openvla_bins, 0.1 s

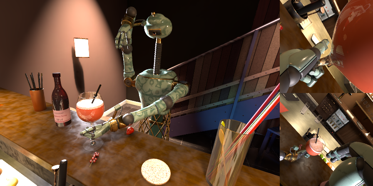R -79 -234 673, -4 95 31, -39 27 -88, 81, tips 13 -10 103, 18 89 104, 3 90 105. L -242 140 544, -97 -25 3, 20 -70 69, 0, tips 54 -81 67, 19 -41 55, 4 -41 52. Camera 388, 5 -95 -31

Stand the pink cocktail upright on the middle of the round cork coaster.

128 128 128 128 128 128 255 128 128 128 128 128 128 128 128 128 128 127 127 128 128 128 0 128 128 128 128 128 128 128 128 127
